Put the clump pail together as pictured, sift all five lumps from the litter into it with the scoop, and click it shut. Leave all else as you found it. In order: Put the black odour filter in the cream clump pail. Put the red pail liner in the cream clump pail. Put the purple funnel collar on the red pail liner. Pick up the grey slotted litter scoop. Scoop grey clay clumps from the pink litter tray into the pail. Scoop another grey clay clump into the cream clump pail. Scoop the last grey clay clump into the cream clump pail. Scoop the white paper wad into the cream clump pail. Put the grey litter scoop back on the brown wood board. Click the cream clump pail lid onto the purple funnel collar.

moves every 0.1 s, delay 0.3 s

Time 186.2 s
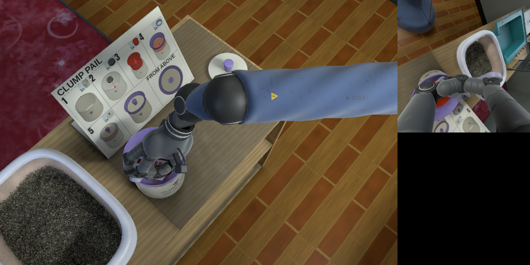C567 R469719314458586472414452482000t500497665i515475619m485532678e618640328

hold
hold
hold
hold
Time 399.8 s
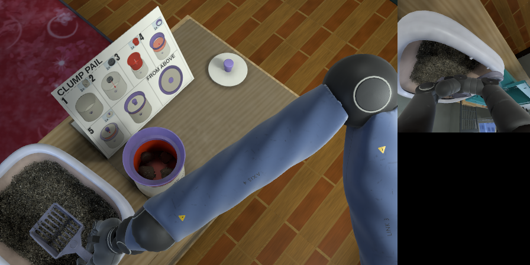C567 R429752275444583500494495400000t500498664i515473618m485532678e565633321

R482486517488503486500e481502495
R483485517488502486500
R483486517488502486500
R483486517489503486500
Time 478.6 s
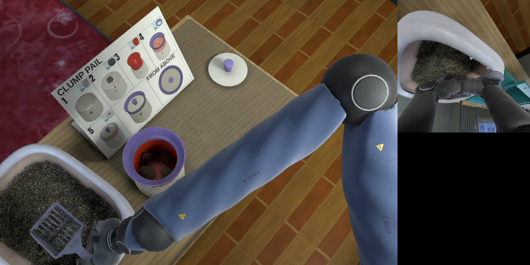C567 R429752275444583500494495400000t500498664i515474616m485532678e565635323

hold
hold
hold
hold
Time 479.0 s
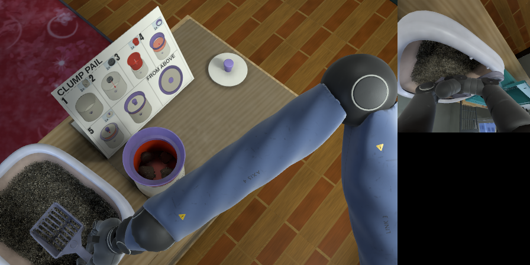C567 R429752275444583500494495400000t500498664i515474616m485532678e565635323

hold
hold
hold
hold
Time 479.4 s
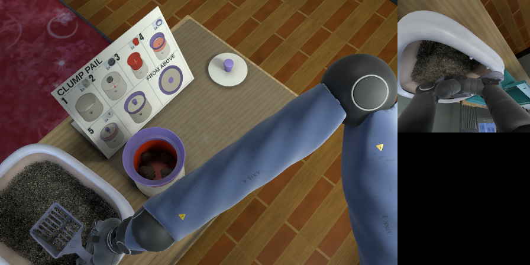C567 R429752275444583500494495400000t500498664i515474616m485532678e565635323

hold
hold
hold
hold
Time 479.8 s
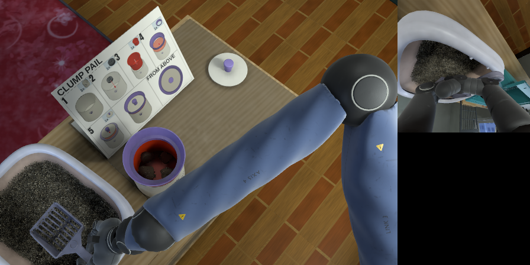C567 R429752275444583500494495400000t500498664i515474616m485532678e565635323

hold
hold
hold
hold
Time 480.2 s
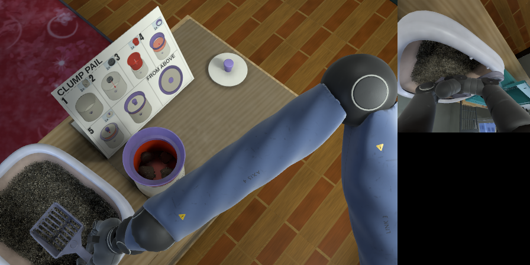C567 R429752275444583500494495400000t500498664i515474616m485532678e565635323

hold
hold
hold
hold
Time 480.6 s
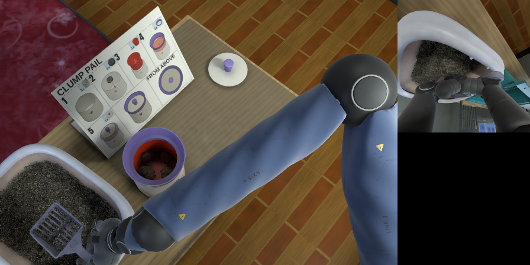C567 R429752275444583500494495400000t500498664i515474616m485532678e565635323

hold
hold
hold
hold
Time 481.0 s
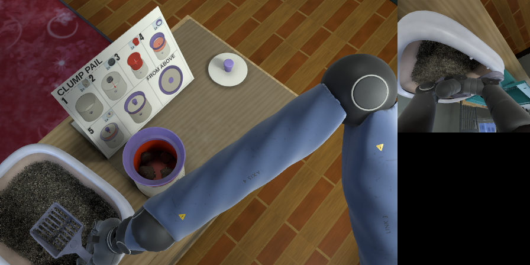C567 R429752275444583500494495400000t500498664i515474616m485532678e565635323

hold
hold
hold
hold
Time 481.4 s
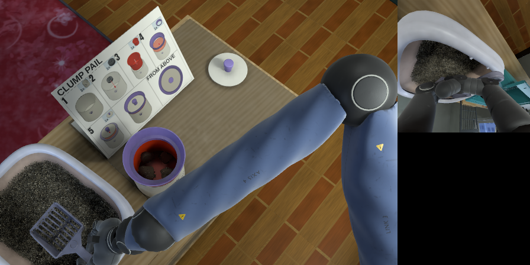C567 R429752275444583500494495400000t500498664i515474616m485532678e565635323

hold
hold
hold
hold
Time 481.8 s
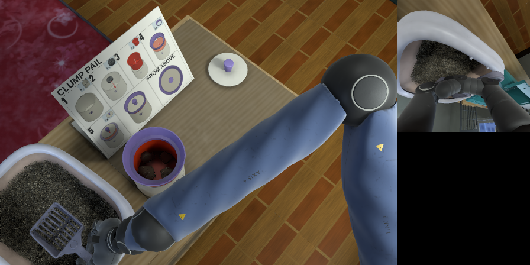C567 R429752275444583500494495400000t500498664i515474616m485532678e565635323

hold
hold
hold
hold
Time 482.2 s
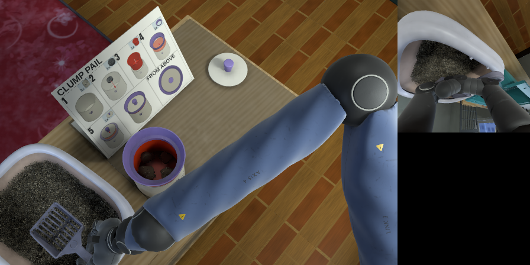C567 R429752275444583500494495400000t500498664i515474616m485532678e565635323

hold
hold
hold
hold
